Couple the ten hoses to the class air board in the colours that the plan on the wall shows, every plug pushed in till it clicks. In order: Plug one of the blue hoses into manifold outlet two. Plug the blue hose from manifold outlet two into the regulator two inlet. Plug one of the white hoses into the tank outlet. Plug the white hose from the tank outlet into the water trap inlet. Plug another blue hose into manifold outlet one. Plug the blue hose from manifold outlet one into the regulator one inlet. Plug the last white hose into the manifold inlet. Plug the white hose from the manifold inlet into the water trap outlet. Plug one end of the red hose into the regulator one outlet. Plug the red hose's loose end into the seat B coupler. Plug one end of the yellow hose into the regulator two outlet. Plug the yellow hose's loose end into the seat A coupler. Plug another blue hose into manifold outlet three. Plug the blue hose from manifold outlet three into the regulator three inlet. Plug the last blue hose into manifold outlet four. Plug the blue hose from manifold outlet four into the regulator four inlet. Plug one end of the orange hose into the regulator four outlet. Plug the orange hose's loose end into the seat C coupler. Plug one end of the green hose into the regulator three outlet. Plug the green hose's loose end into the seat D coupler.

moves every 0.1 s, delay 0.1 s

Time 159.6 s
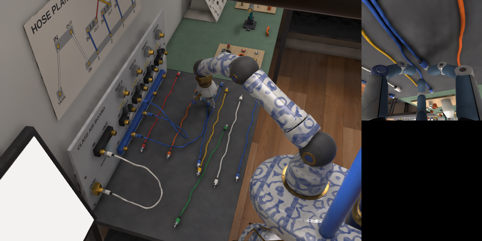C546 R533799568517596524466483593027t500479632i518511632m481510633e552694493

hold
R499502500
R499504500
R499506499
R499506499
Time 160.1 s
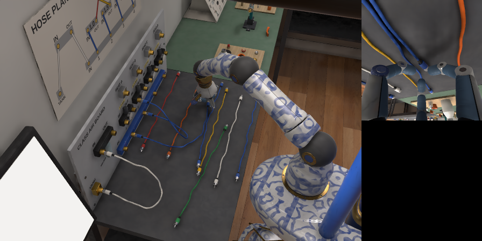C546 R532800568517596524466483593027t500479632i518511632m481510633e552695493

R499505500
R499505500
R499505500
R499505500
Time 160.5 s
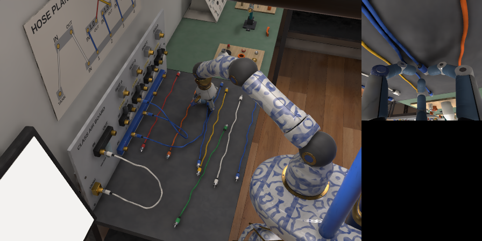C546 R532802568517596524466483593027t500479632i518511632m481510633e552697493

R500504500
R501504500
R500504500
R500505500
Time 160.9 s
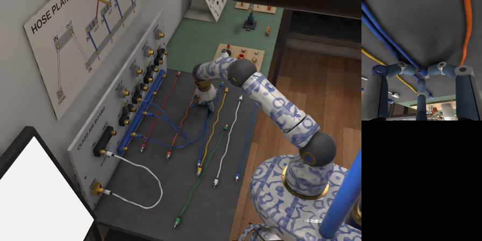C546 R532805568517596524466483593027t500479632i518511632m481510633e551698494

R500500500t500500501
hold
Rt500499501
hold
